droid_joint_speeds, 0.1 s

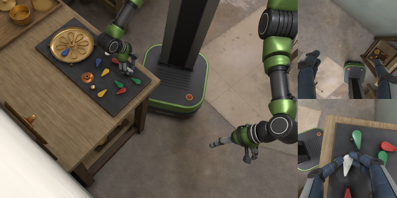R joints 23 -5 67 16 -98 -16, 342 -241 35, 23 33 -91, 94 -33 12, 15, tips 0 -17 144, 12 12 145, -12 18 146. L joints 7 39 52 41 -91 81, 712 219 292, 9 0 -100, 0 -100 0, 126, tips 0 75 145, 12 -74 147, -12 -74 147. Torso joints 829. Base. Camera 1035 -88 1264, -42 -2 -91, -21 98 7

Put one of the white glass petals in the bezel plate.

[0.07, -0.07, 0.27, -0.07, -0.26, -0.07, 1.00, 0.000, 0.000, 0.000, 0.000, 0.000, 0.000, 0.000, -0.015, -0.005, 0.00, 0.00, 0.00, 0.00, 0.00, 0.00, 0.00, 0.000, 0.000, 0.000, 0.000, 0.000, 0.000, 0.000, 0.000, 0.000, 0.000, 0.000, 0.000, 0.00]
